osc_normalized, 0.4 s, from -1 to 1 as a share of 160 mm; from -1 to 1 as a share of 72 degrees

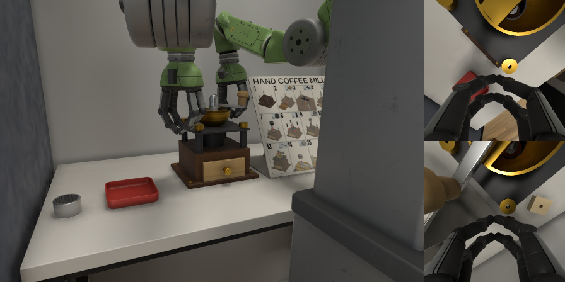R 529 -122 153, -10 -10 -99, 69 71 -14, 0, tips 18 -7 146, 18 6 146, -18 7 146, -18 -6 146. L 379 96 152, 0 0 -100, -72 -70 0, 0, tips 18 8 143, 18 -3 144, -18 -5 143, -18 5 143. Base. Camera -238 289 287, 89 -39 -25, -40 -92 0

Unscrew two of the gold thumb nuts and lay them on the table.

[0.024, 0.017, 0.008, 0.000, 0.000, 0.000, 1.00, 0.000, -0.020, 0.002, 0.000, 0.025, 0.003, 0.000, 0.024, 0.003, 0.000, -0.033, 0.004, -0.023, -0.016, 0.009, 0.000, 0.000, 0.000, 1.00, 0.000, 0.050, 0.024, 0.000, -0.061, 0.044, 0.000, -0.062, 0.040, 0.000, 0.057, 0.040, 0.000, 0.000, 0.000]
